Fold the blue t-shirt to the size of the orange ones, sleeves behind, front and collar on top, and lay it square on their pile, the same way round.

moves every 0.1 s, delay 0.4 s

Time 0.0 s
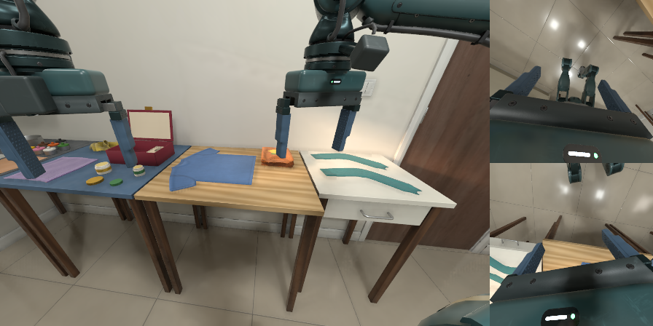C526 R530530318500600500404500472110e595493285 L440531303499600500596501527110e398489243 E484526

hold
B502501498
B509505494
B518510488
B527515483
B534519477
B541523472
B547526468
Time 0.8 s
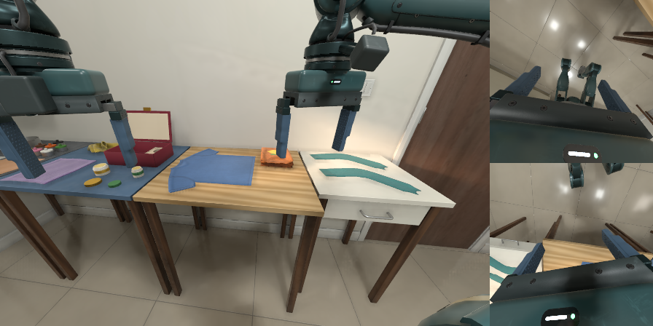C526 R530530318500600500404500472110e596493285 L440530303499600500596501527110e399489241 E484526

B553528465
B557530463
B559531461
B560532460
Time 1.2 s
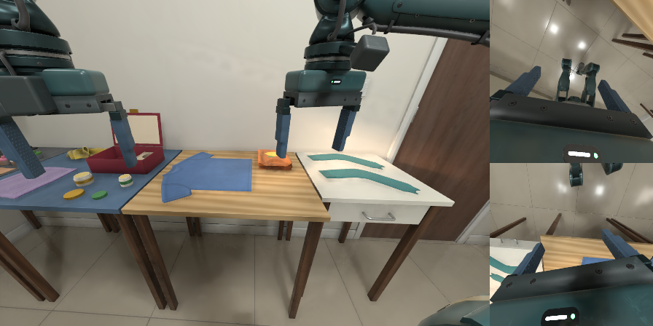C526 R530530318500600500404500472110e595493285 L440530303499600500596501527110e398489243 E484526

B560531460
B558530461
B555529463
B551527466
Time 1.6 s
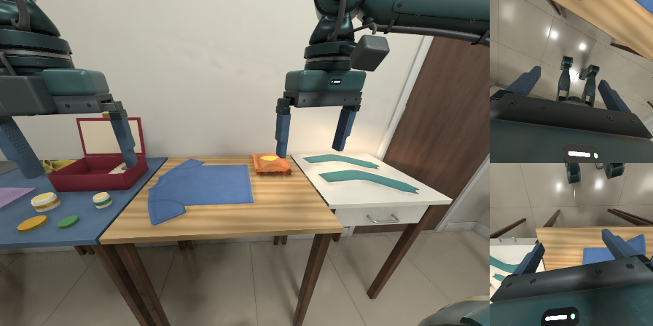C526 R530530318500600500404500472110e595493285 L440531303499600500596501527110e398489243 E484526

B545524470
B538521474
B531517479
B523513484
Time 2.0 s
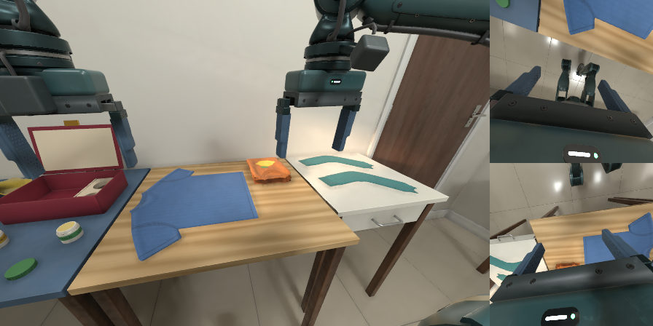C526 R530530318500600500404500472110e597493284 L440531303500600500596500527110e400489239 E484526

B515509490
B506504495
hold
hold
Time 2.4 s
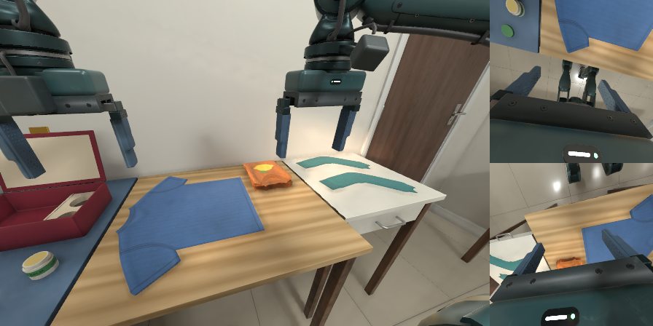C526 R530530318500600500404500472110e595493285 L440531303500600500596501527110e398489242 E484526

hold
hold
hold
hold
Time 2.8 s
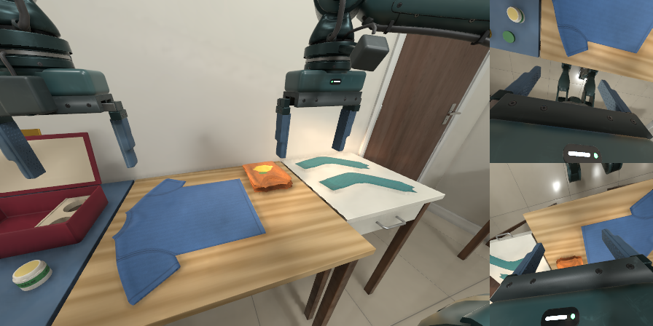C526 R530530318500600500404500472110e595493285 L440531303499600500596501527110e398489243 E484526

R500498500 L500498500
R500493500e500493500 L500493500e500493500
R500486500e500485500 L500486500e500485500
R500479500e500480500 L500479500e500480500
R500474500e499478500 L500474500e501478500
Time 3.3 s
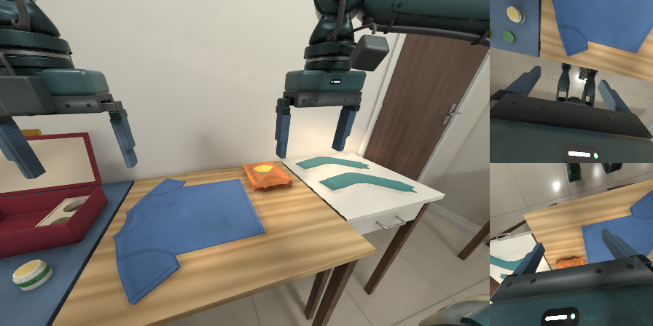C526 R530529318500600500404500472110e595493285 L440530303499600500596501527110e398489243 E484526

R500475500e499478500 L500475500e501478500
R500479500e500479500 L500479500e500479500
R500480500e500479500 L500480500e500480500
R500480500e500480500 L500480500e500480500
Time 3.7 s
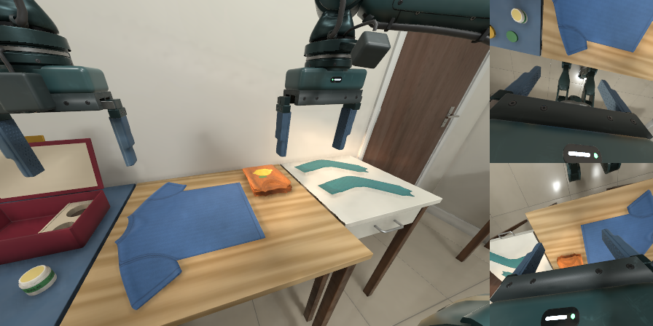C526 R530528318500600500404500472110e595493285 L440529303499600500596500527110e398489243 E484526

R500480500e500480500 L500480500e500480500
R500481500e500480500 L500481500e500480500
R500485500e501481500 L500485500e499481500
R500491500e502486501 L500491500e498486500
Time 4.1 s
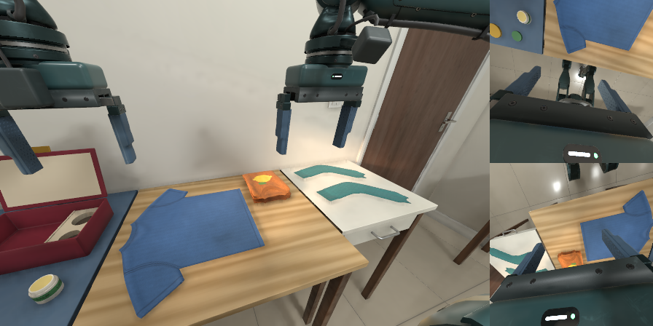C526 R530528318500600500404500472110e595494285 L440529303499600500596501527110e398490243 E484526

hold
hold
hold
hold
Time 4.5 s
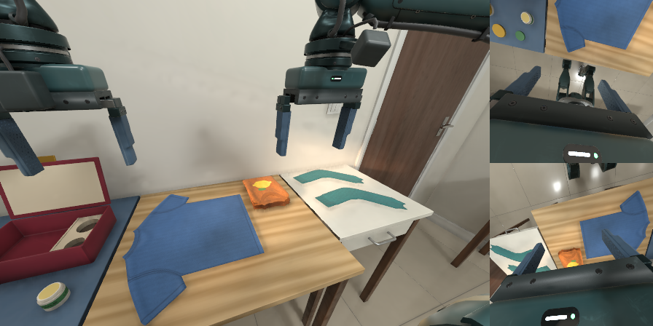C526 R530529318500600500404500472110e595493285 L440530303499600500596501527110e398489243 E484526

hold
R500500500 L500500500 E507510
E524535
E544563
E556580
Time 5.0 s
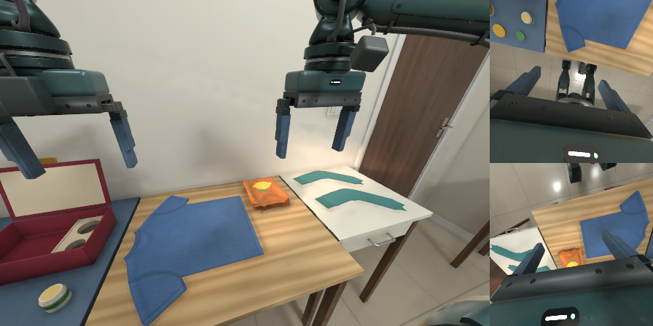C526 R530530318500600500404500472110e595493285 L440531303499600500596501527110e398489243 E484526

E553576
E536552
hold
hold
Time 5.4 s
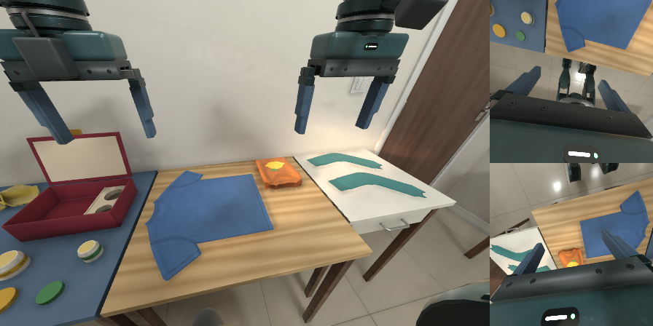C538 R543525314500600500401500487110e603488272 L452526312499600500599501513110e401484259 E493538

hold
hold
hold
hold
